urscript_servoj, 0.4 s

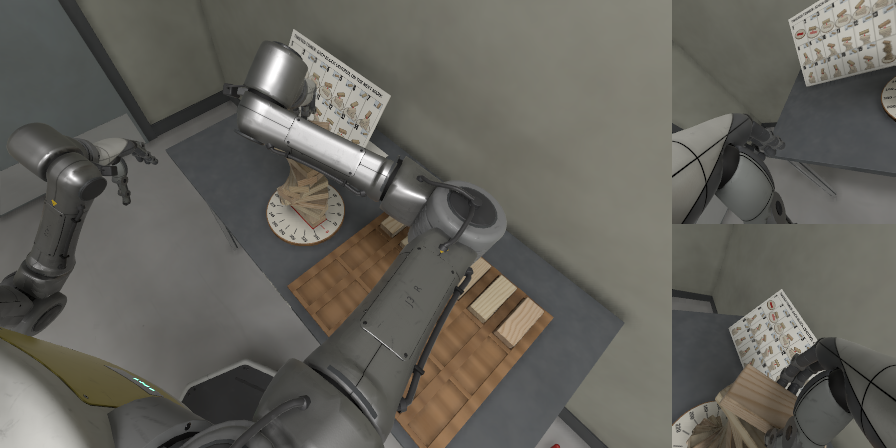R joints 70 33 -63 108 44 -87 72, 669 9 1059, 0 0 -100, 98 20 0, 45, tips 13 20 134, 26 81 136, 7 81 136, -11 47 60. L joints 6 23 -6 140 7 -109 33, 476 338 948, -1 0 -100, -97 -26 1, 104, tips 9 10 133, 25 -112 135, 6 -113 135, -11 -113 131. Torso joints 768. Base. Camera 175 -276 1587, 48 19 -86, 37 -93 1
servoj([1.2296, 0.5796, -1.0954, 1.8835, 0.7596, -1.5198, 1.2518]) # right
rq_move(145) # right
set_thumb([0.013, 0.020, 0.134]) # right
set_index([0.026, 0.081, 0.136]) # right
set_middle([0.007, 0.081, 0.136]) # right
set_ring([-0.011, 0.047, 0.060]) # right
servoj([0.1005, 0.3975, -0.1025, 2.4482, 0.1288, -1.9069, 0.5681]) # left
rq_move(0) # left
set_thumb([0.009, 0.010, 0.133]) # left
set_index([0.025, -0.112, 0.135]) # left
set_middle([0.006, -0.113, 0.135]) # left
set_ring([-0.011, -0.113, 0.131]) # left
set_torso([0.768])
set_base([0.000, 0.000, 0.0000])

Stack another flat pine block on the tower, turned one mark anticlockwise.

servoj([1.2288, 0.5643, -1.1023, 1.8724, 0.7447, -1.5165, 1.2590]) # right
rq_move(181) # right
set_thumb([0.015, 0.035, 0.132]) # right
set_index([0.025, 0.073, 0.134]) # right
set_middle([0.007, 0.072, 0.134]) # right
set_ring([-0.011, 0.046, 0.060]) # right
servoj([0.1004, 0.3971, -0.1016, 2.4484, 0.1301, -1.9069, 0.5680]) # left
set_base([0.000, 0.000, 0.0003])
